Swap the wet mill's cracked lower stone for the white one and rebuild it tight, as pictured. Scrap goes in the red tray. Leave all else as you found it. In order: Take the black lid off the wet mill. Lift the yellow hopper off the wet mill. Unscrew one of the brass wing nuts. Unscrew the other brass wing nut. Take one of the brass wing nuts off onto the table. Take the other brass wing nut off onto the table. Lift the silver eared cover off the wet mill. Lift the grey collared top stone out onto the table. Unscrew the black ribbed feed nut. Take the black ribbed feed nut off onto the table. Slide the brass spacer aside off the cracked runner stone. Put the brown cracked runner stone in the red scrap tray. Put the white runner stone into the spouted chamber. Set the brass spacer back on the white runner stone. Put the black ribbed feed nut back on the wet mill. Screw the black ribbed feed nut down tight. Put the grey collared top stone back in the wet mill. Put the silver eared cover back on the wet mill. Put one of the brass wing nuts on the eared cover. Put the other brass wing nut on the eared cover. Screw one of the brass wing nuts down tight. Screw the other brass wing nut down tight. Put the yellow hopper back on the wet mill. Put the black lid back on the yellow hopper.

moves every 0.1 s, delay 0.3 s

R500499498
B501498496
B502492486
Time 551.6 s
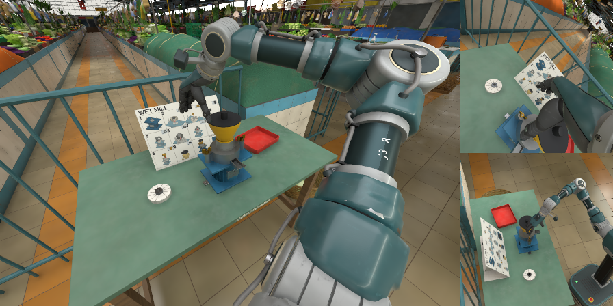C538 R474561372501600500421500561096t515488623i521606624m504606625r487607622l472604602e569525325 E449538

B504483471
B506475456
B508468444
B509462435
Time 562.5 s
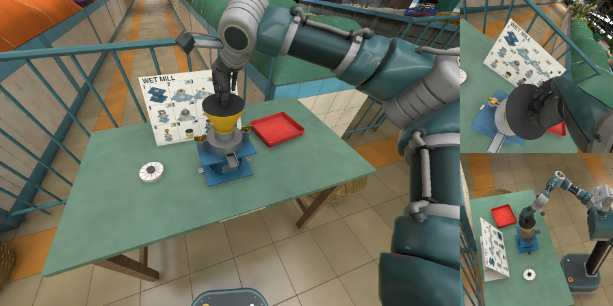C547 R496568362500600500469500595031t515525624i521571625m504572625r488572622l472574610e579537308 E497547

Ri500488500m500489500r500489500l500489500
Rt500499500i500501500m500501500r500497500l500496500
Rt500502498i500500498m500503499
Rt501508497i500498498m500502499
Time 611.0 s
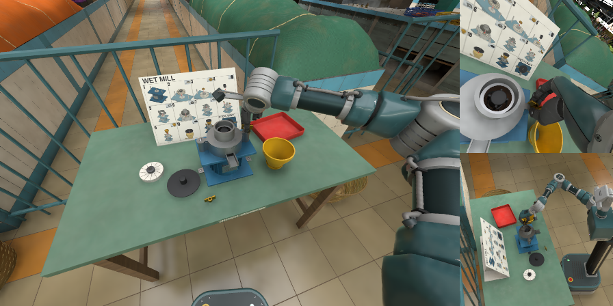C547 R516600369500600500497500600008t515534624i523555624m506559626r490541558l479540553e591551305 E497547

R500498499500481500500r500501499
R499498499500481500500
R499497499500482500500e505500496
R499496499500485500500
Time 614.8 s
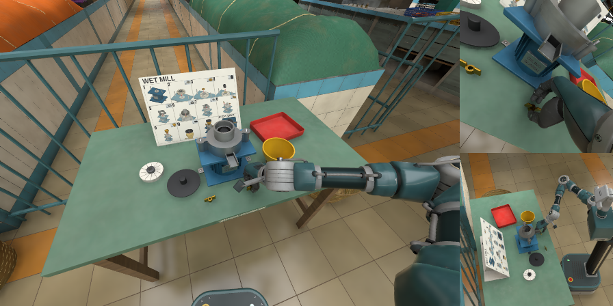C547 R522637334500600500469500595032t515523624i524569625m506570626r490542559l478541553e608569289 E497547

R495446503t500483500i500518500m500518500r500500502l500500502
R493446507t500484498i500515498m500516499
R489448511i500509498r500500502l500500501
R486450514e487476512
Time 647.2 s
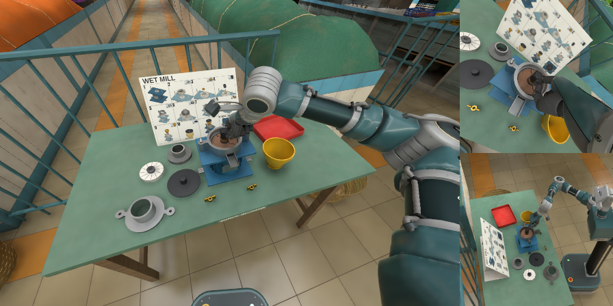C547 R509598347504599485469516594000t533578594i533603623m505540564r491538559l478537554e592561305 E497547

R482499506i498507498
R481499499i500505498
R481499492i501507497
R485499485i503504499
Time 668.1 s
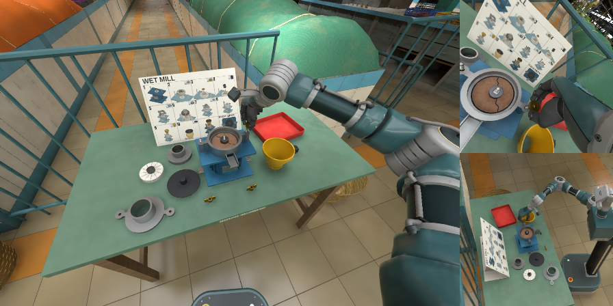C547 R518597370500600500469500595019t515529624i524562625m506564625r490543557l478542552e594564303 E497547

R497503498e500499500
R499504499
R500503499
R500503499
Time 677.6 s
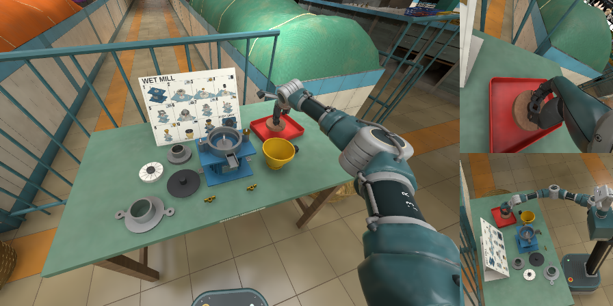C547 R556628414500600500520500598023t515525624i523562625m505565626r490543556l478541551e577575311 E497547

R499511498500500500500
R499504498
R499502498
hold
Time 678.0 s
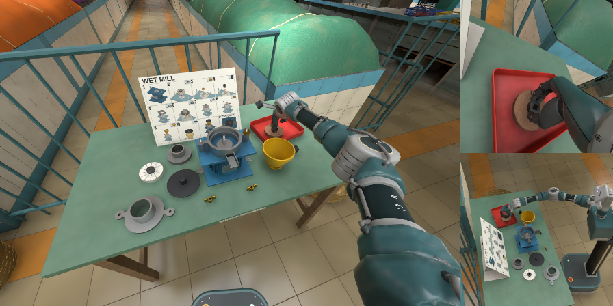C547 R556638414500600500520500598023t514525624i524561625m506564626r490543556l478541551e575579311 E497547

hold
Rt501515496i499494498m500492497
R499501498t500501500i500500501m500499500
Rt500499500i500501500m500501500
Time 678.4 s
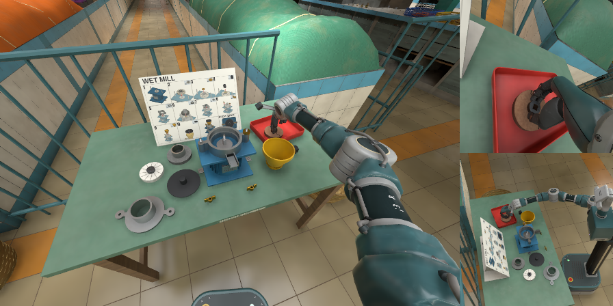C547 R556638415500600500520500598026t514523625i524562626m506565626r490543556l478541551e575579311 E497547

R499500498t500499500i500502500m500502500
R499499498t500499500i500502499m500502500
R499497498t500498500i500503500m500503500
R499487498t500493500i500510500m500510500r500498504l500500502
R497475497t500489499i500515500m500515499l500499503
R490461494500498500500t501490500i500515501m500514500r500498507l501498506e508482500
R481454491500495500500i500510500m500508500r500500504e509478499
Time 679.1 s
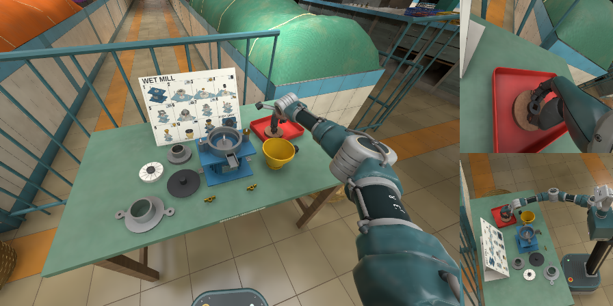C547 R556637414500600500520500598033t514520625i524567625m506569626r490543556l478541551e576578311 E497547

R471453487500492500500t501498500m500502500r500500504l500500503
R463458483500490500500r500500502l500500502
R457465480500489500500r500500502l500500502
R454470478499488500500r500500502
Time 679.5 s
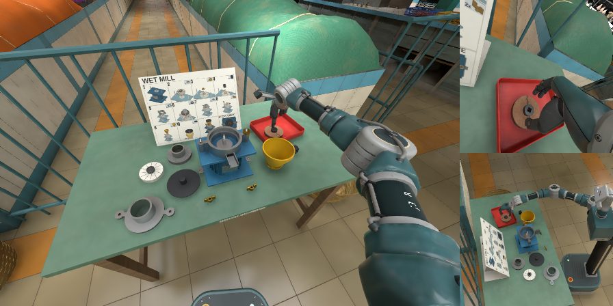C547 R549620411500600500514500599056t515511624i524582625m506583625r490541563l479540557e580570310 E497547

R451475477499488500500
R449478477500488501500r500499501l500500501e492492505
R448482476500488501500r500499501e491492505
R448485475499488500500
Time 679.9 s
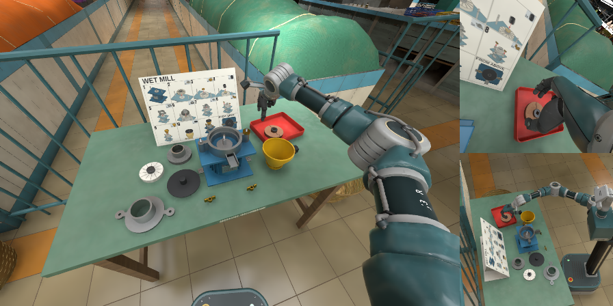C547 R531607403500600500498500600056t515511624i524582625m506582625r490541565l478540559e580566311 E497547

R447488475499488500500
R447489476500489500500
R447493475500489500500
R446494475500488500500e478496508
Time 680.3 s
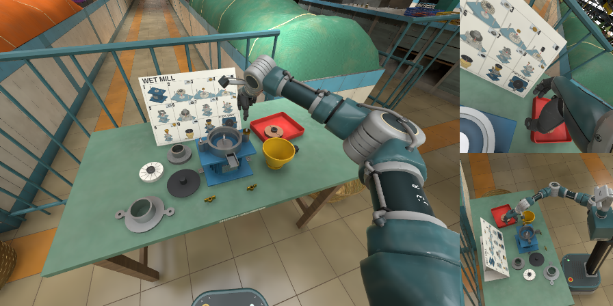C547 R510601393500600500481500598056t515511624i524582625m506582625r490540566l478540560e576564313 E497547

R446496474500488500500
R446498475500489500500
R447500475500489501500
R447503475500489500500
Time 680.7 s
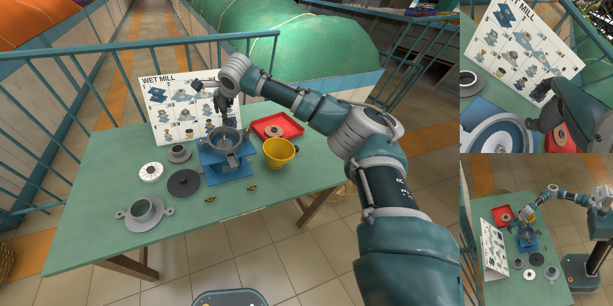C547 R489598383500600500465500594056t515511624i524582625m506582625r490540566l478540560e567562316 E497547

R447505474500489500500e469502505
R446507475500489500500e467501504
R447509475500488501500e466504503
R448513475500488500500e465508501
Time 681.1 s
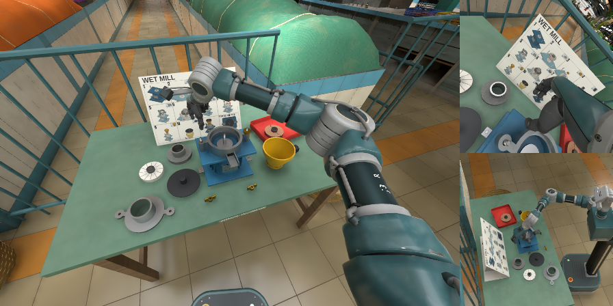C547 R467599373500600500451500587056t515511624i524582625m506582625r490540566l478540560e554563319 E497547

R449515476500489500500e462508500
R450520476500490500500e461511498
R452524477500490501500e464513496
R454528478500490501500e465505495
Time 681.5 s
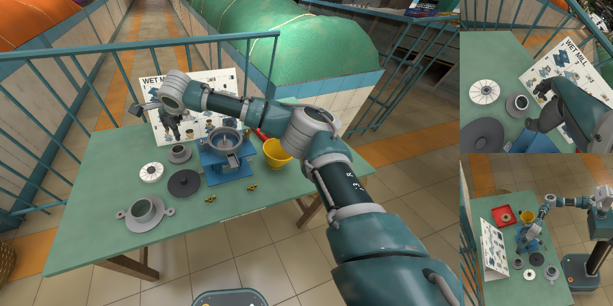C547 R443606362501600500436501577056t515511624i524582625m506582625r490540566l478540560e540565319 E497547

R461535481501492500500e468507494
R468537485501494500500e473514492
R479538489e479519493
R488533493e487523493
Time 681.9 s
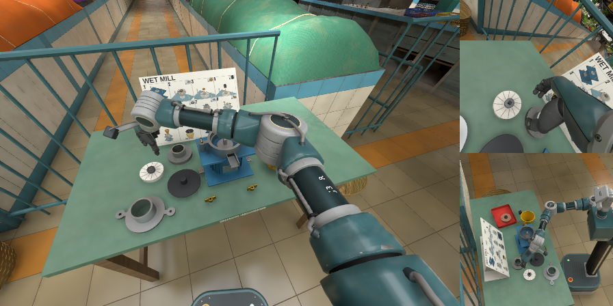C547 R428616354501600500427500569056t515511624i524582625m506582625r490540566l478540560e526568317 E497547

R495524496
R498515498
R500507499
hold
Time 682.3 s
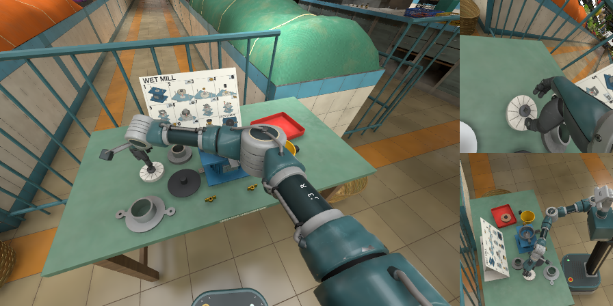C547 R421630351501600500426501567056t515511624i524582625m506582625r490540566l478540560e520576314 E497547

hold
hold
hold
hold
hold
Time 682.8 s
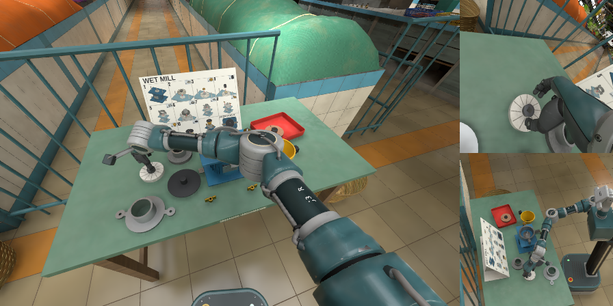C547 R421632351500600500426500567056t515511624i524582625m506582625r490540566l478540560e520578314 E497547

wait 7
R501501499500503500500t500505500i499495500m500495500
R502504500500506500500t500511500i499489500m500489500
R502508499500508500500t500512500i500488500m500488500
R502510499500510500500t500511500i500488500m500488500
R501511499500509500500t500509500i500488500m500488500
R501510499500507500500t500509500i500490500m500495500
R501510499t500508500i500495500m500495500
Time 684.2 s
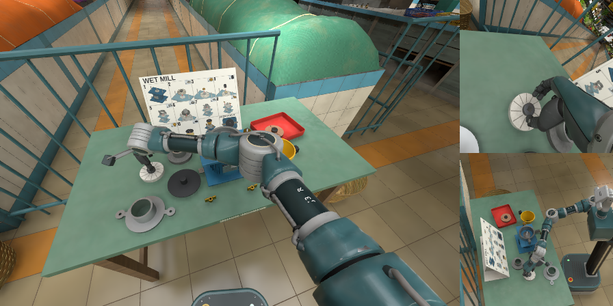C547 R422635351500600500433500575032t515523624i524570625m506570625r490540566l478540560e519579314 E497547

R501510499t500503500i500498500m500499500
R501510499t500504500i500499500m500500501
Rt500505498i499497499m500498499
Rt500507498i499496499m500497499r500500498l501500499
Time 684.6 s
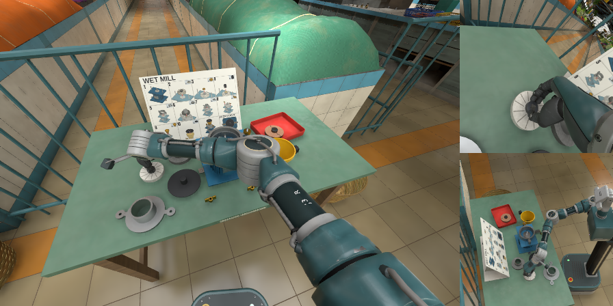C547 R422638352500600500438500579018t515529625i524561625m506564625r490540566l478540560e518581313 E497547

Rl501500498
Rr500500497
Rr500501498l500500498
R501507499
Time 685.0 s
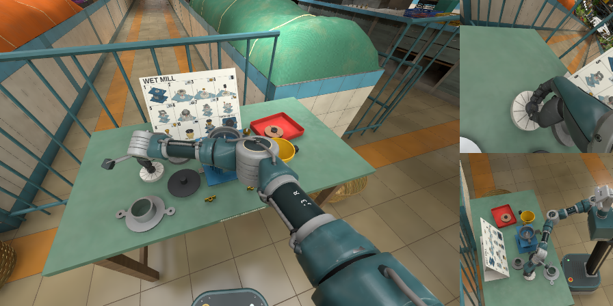C547 R422638352500600500438500579017t515530624i523560625m506564625r490540564l479540558e517581314 E497547

R501499499
R501486499
R503467499e506481506
R506449499501501500500t501505499i500497499m500496499r500500499l500500499e509472508
R513444500501502500500t500505499m500497499e513470509
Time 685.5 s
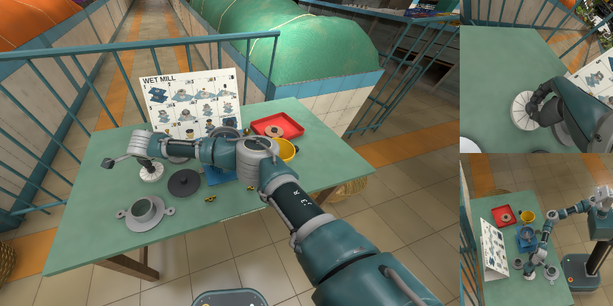C547 R422636352500600499438501579012t515533623i523559625m506563625r490541563l479540557e518580313 E497547

R519448501500503500500t499496502i501503501m500500501r500499503l500499503
R516468502t500501500i500501500m500499500
R507488500t500495502i501504501m500502501
Rm500500501
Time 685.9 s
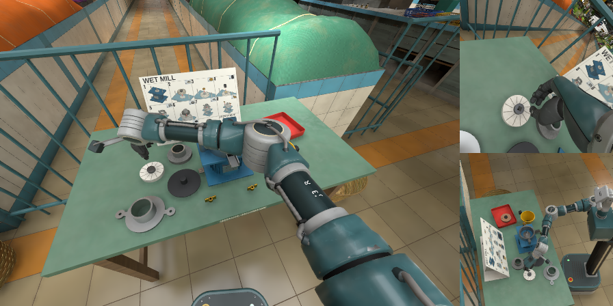C547 R427615352500600501440499580005t515538623i523557624m506559624r490541563l478539557e524569317 E497547

R499500499i500502501m500501501r500500501
hold
hold
hold
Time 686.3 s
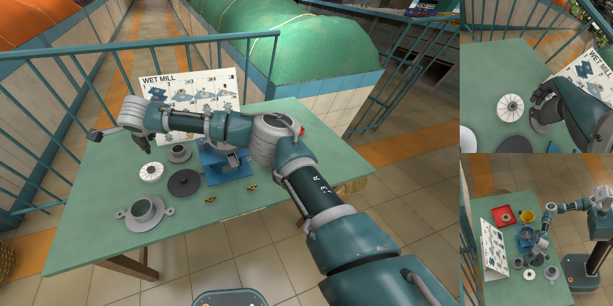C547 R429612353500600500441500581012t515533624i523560626m506560625r490540566l478539560e525567317 E497547

hold
R500501499
R498508498t500494500i500506500m500506500
R495517498500499500500t500489500i500511500m500511500
R490528498t500484500i500516500m500516500
R488534498500498500500t500483500i500517500m500517500
R489534497
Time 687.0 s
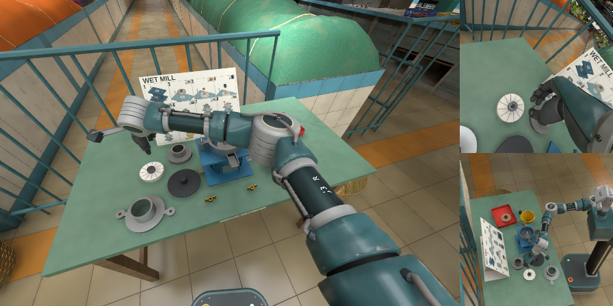C547 R428614352500600500441500580017t515531625i523563626m506563625r490540566l478539560e524569317 E497547

R491527498
R494519499501499501500
R497512499
R499505499
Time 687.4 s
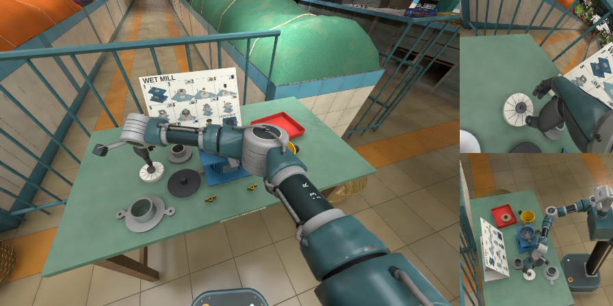C547 R424627352500600500439501579053t515513625i523581626m506582625r490540566l478539560e520576314 E497547

hold
hold
hold
hold
